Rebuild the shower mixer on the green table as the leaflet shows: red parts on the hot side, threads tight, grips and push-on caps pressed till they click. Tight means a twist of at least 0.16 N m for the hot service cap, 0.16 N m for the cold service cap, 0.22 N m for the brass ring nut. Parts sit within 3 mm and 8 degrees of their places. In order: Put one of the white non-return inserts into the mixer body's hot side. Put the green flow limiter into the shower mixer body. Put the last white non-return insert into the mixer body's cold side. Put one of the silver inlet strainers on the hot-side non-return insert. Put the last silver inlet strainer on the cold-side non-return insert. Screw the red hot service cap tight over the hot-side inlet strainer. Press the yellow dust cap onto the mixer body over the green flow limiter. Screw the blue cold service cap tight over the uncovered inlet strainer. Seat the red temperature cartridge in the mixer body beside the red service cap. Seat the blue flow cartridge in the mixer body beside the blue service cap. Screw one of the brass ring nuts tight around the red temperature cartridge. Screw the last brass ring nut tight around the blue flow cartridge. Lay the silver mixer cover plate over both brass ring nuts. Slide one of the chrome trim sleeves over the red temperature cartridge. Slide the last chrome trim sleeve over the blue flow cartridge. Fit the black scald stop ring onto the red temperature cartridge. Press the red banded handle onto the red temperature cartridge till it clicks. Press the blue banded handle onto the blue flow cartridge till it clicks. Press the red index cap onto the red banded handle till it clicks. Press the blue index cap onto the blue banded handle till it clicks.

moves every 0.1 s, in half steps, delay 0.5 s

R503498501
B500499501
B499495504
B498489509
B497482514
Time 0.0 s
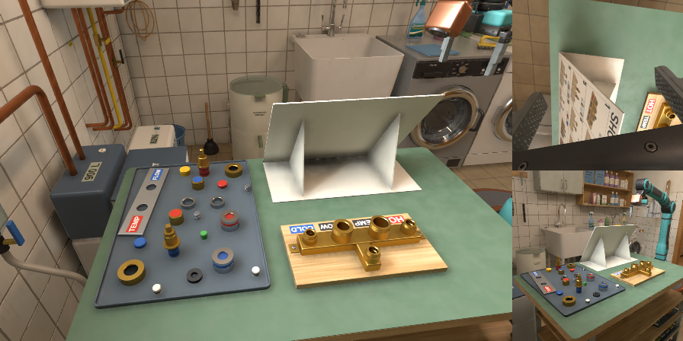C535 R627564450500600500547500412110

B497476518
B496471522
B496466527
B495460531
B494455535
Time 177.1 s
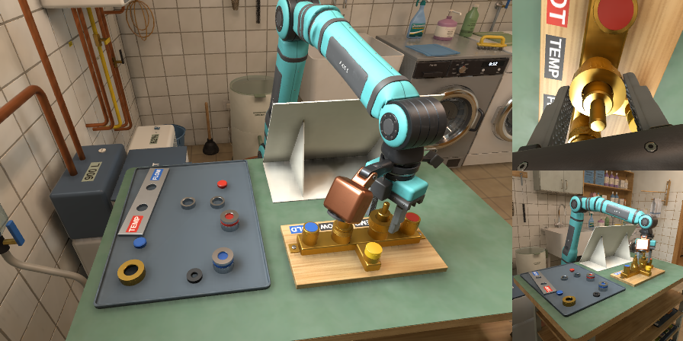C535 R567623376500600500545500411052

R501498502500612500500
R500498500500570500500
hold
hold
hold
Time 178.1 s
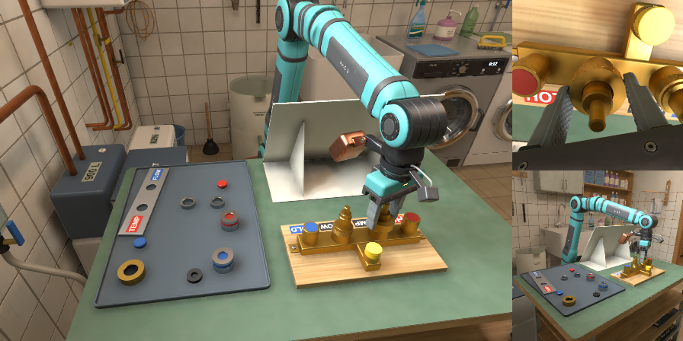C535 R567623376500600500412500452052

R500498500500500500508
R500498500500498500500
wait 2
R498498501500468500500
R498498501500424500500
R498498501500386500500
R499498503500370500500
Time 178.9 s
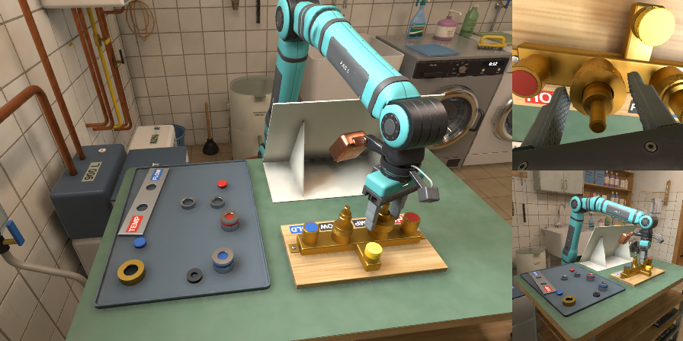C535 R567623376500600500413500452060

R499498503500368500500
R499498503500368500500
R499496503500368500500
R499496503500366500500
R500496500499366498500
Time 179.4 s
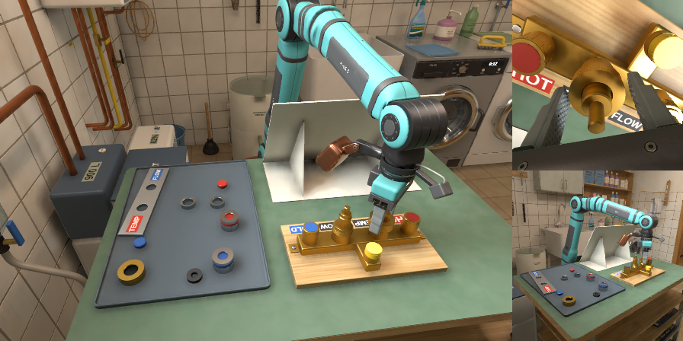C535 R567623376500600500436500423060

R500498500499368498500
R498498501499368498500
R499498503497368499500
R499498503497368499500
R499498503500368500500
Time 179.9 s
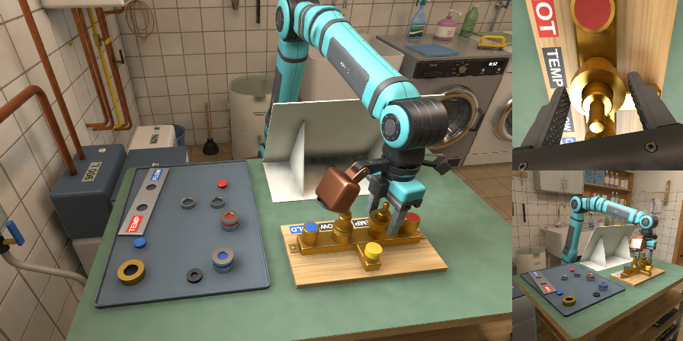C535 R567623376500600501542501409060

R498498501500368500500
R498496501500368500500
R498496501499368498500
R499496503502368499500
R499498503502368499500
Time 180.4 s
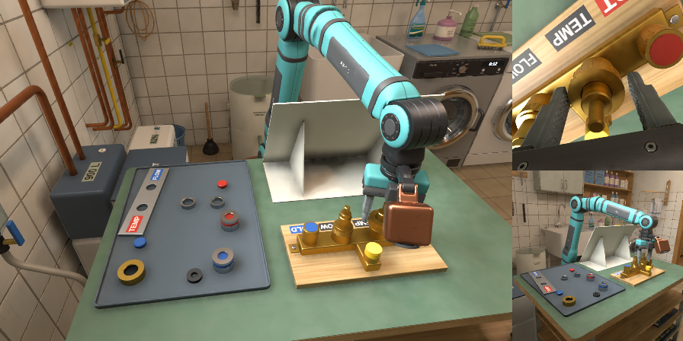C535 R567623376500600500599500488060

R498498501502368499500
R498498501500368500500
R498498501500368500500
R499498503500368500500
R499498503502368499500
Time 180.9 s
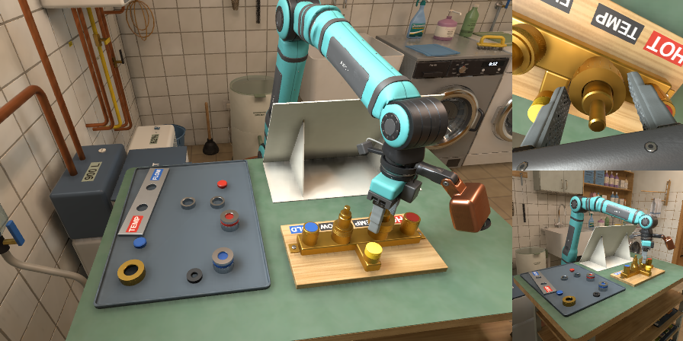C535 R567623376500600500562500578060

R498496501502368499500
R498496501502368499500
R498498501500368500500
R499498503500368500500
R499498503501378502500
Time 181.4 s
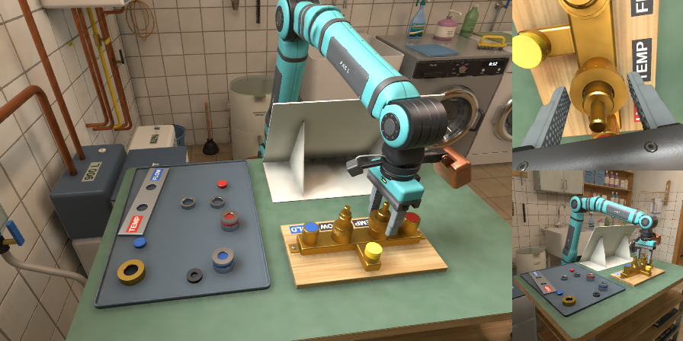C535 R567623376500600499466501594060

R499498503501416502500
R500498500
hold
hold
hold
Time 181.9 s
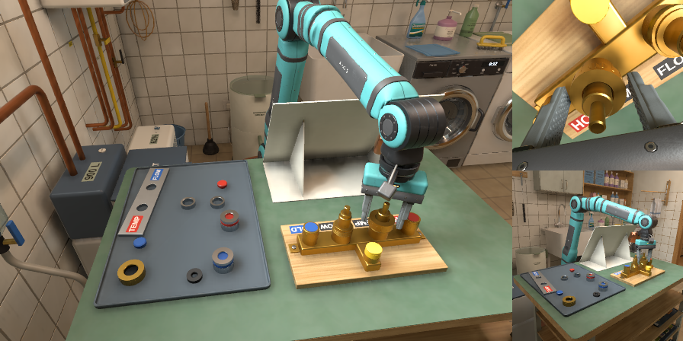C535 R567623376501600500402501521060

R499496503500500500483
R499496503500508500500
R499498503500546500500
R499498503500590500500
R499498503498622501500
R499498503498632501500
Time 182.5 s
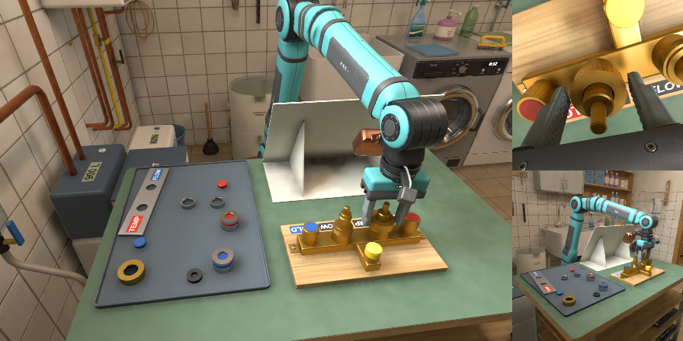C535 R567623376500600500400500494060

R499498503500632500500
R501498502499632498500
R501498502499632498500
R501498502499632498500
R501498502500632500500
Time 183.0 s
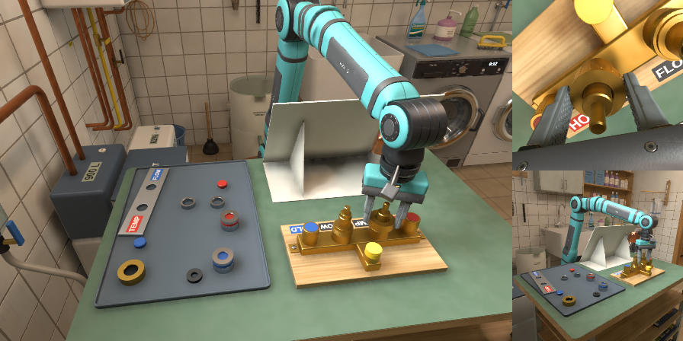C535 R567623376500600500407500536052

R501498502500632500500
R501498502498632501500
R502498499497632499500
R502498499497634499500
R502498499497634499500
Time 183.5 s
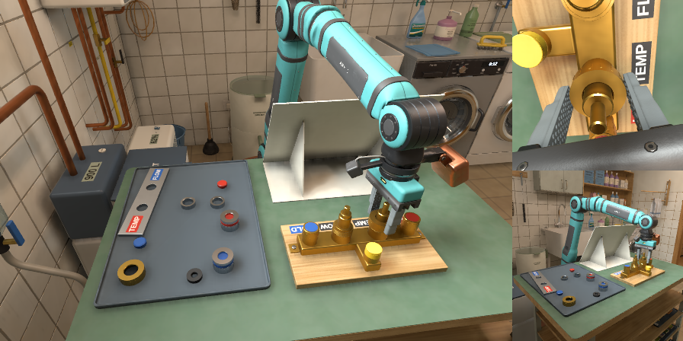C535 R567623376500600500472500596052

R502498499498632501500
R502498499498632501500
R500498500498632501500
R499498498498632501500
R499498498498632501500
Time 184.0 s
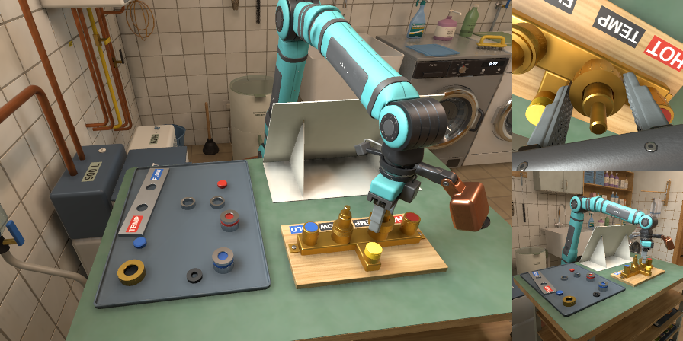C535 R567623376500600501574500567052

R499498498499632503500
R499498498499632503500
R499498498499632503500
R497498499501632502500
R498498501501634502500
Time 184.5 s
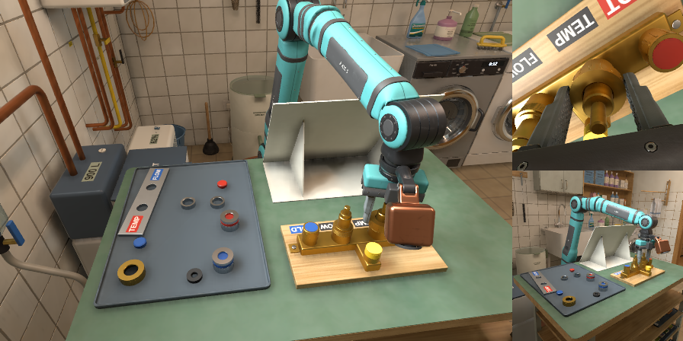C535 R567623376501600501598500481052

R498498501500634500500
R498498501500632500500
R498498501500632500500
R498498501500632500500
R498498501500612500500
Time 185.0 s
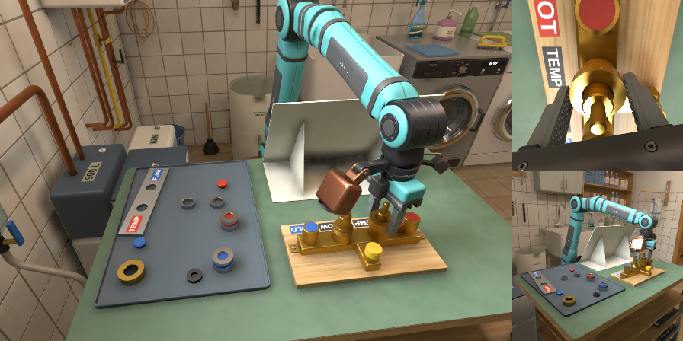C535 R567623376500600500526500403052

R498498501500570500500
hold
hold
hold
R499498503500500500510
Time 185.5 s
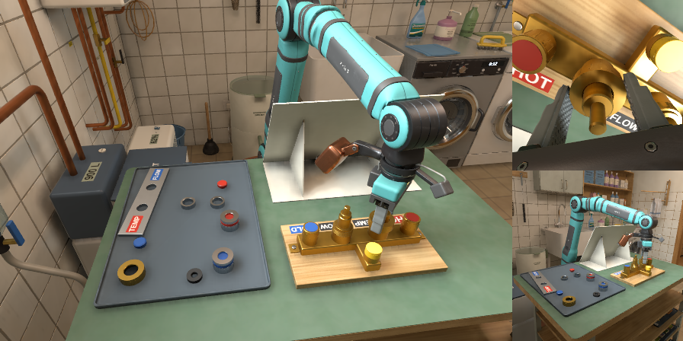C535 R567623376500600500431500427052

R499498503500492500507
R499496503500454500500
R498496501500410500500
R498496501500378500500
R498498501500368500500
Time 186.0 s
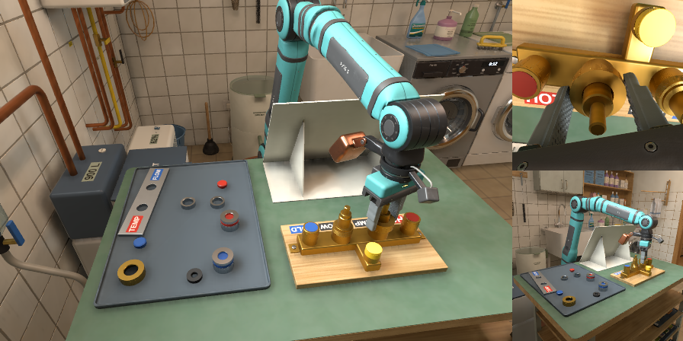C535 R567623376500600500412500452052

R499498503500368500500
R499498503500368500500
R499498503500368500500
R499498503500368500500
R498498501498368501500
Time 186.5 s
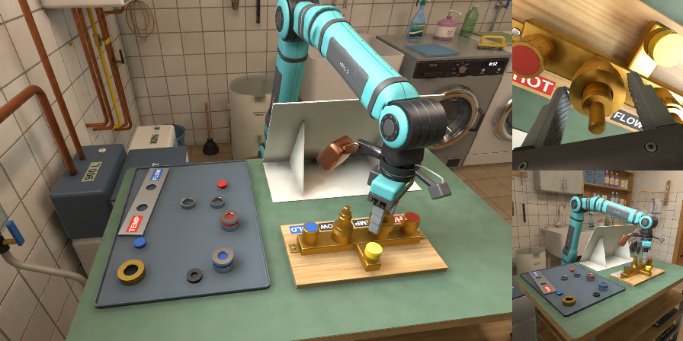C535 R567623376500600500441500419059

R498496501497368499500
R498496501499368498500
R499496503499368498500
R499498503500368500500
R499498503500368500500
